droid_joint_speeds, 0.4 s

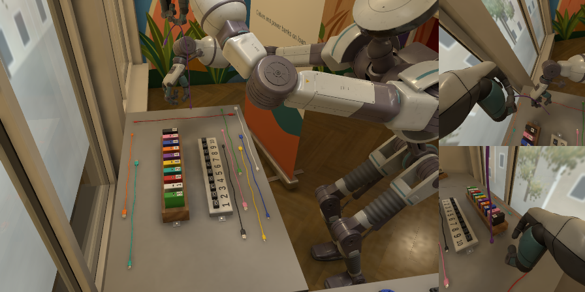R joints 80 53 -34 85 95 -75 -12, 789 -340 125, -19 34 -92, 81 58 5, 9, tips 25 37 133, 26 79 135, 9 54 93. L joints 130 -3 -55 66 69 -90 19, 784 -265 489, 0 0 -100, -70 71 0, 0, tips 25 -49 134, 29 -65 136, 9 -56 79. Torso joints 372. Base. Camera 811 942 880, -12 -78 -61, -99 15 0

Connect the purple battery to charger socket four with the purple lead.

[0.10, -0.12, -0.03, -0.14, 0.14, -0.27, -0.37, 0.92, 0.000, 0.000, 0.000, 0.000, 0.000, 0.000, 0.000, 0.000, 0.000, 0.00, 0.00, 0.00, 0.00, 0.00, 0.00, 0.00, 1.00, 0.000, 0.000, 0.000, 0.000, 0.000, 0.000, 0.000, 0.000, 0.000, 0.000, 0.000, 0.000, 0.000]
